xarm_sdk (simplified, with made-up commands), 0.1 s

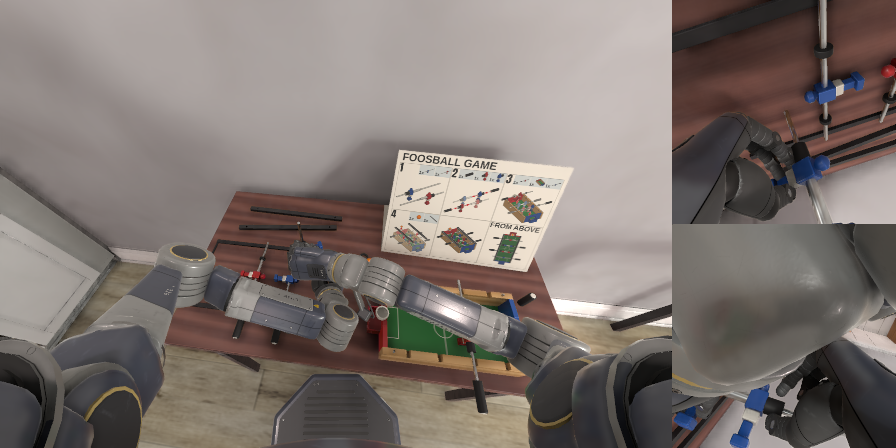R 425 79 175, 83 26 -49, -30 95 0, 11, tips 14 25 125, 16 60 125, 6 44 71, -9 40 62, -20 38 55. L 443 56 84, 97 26 2, -4 8 100, 6, tips 9 -34 124, 25 -55 125, 5 -54 123, -10 -42 57, -21 -38 54. Base. Head 0 53. Camera 108 0 701, 60 0 -80, 0 -100 0
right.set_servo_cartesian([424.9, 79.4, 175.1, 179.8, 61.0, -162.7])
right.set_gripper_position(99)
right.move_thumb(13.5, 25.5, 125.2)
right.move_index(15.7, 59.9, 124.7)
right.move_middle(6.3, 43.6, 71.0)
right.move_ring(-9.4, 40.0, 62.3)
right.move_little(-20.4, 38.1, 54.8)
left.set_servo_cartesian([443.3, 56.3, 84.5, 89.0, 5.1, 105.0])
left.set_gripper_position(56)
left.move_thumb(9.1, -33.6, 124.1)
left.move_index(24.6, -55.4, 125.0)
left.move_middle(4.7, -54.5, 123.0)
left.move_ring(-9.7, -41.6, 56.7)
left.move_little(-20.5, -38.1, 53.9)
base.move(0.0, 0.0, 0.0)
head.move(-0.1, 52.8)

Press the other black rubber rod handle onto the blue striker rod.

right.set_servo_cartesian([411.9, 70.2, 186.7, 179.9, 61.0, -162.7])
right.set_gripper_position(174)
right.move_thumb(14.4, 20.7, 124.2)
right.move_index(14.7, 68.9, 124.7)
right.move_middle(6.3, 43.6, 73.0)
right.move_ring(-9.4, 40.0, 64.3)
right.move_little(-20.4, 38.1, 56.9)
left.set_servo_cartesian([443.2, 56.3, 84.6, 89.0, 5.1, 105.1])
left.set_gripper_position(0)
left.move_thumb(21.6, -71.7, 105.9)
left.move_index(20.0, -38.6, 117.7)
left.move_middle(4.7, -42.0, 117.0)
left.move_ring(-9.9, -41.3, 56.5)
left.move_little(-20.2, -38.1, 53.9)
base.move(0.0, 0.1, 0.0)
